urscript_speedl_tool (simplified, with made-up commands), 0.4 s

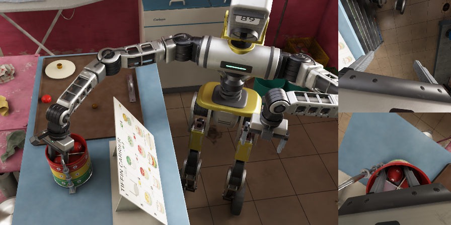R -376 1059 748, -15 97 -20, -81 0 58, 49. L 338 924 732, 0 100 0, 97 0 -26, 110. Base. Camera 1189, 2 73 69, 100 -3 0

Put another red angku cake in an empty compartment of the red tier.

right: speedl(in_tool([0.009, 0.003, -0.041, 0.00, 0.00, 0.00]), a=5)
right: rq_move(141)
left: speedl(in_tool([0.000, 0.000, 0.000, 0.00, 0.00, 0.00]), a=5)
left: rq_move(0)
set_base([0.000, 0.000, 0.000])
